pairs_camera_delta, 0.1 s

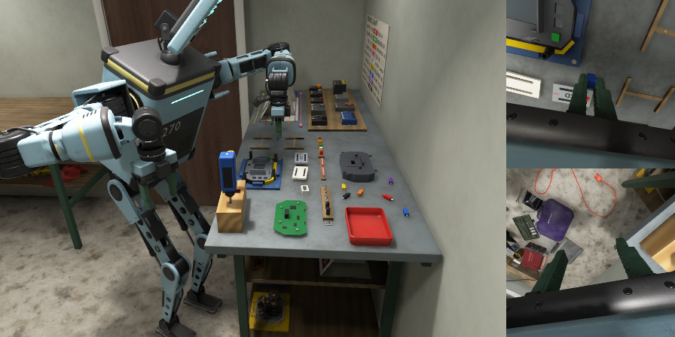R -243 78 1003, 5 89 44, 64 -37 67, 70. L 100 -134 1483, 4 89 45, 12 -45 89, 11. Base. Camera 650, -4 -89 -44

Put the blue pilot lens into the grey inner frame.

R: position x=+0 y=+0 z=+0 | L: position x=-39 y=+23 z=-29 rotation rx=-0.3 ry=-0.1 rz=+0.3 grip=-11 | base forward=+0 left=+0 turn_left=+0.0
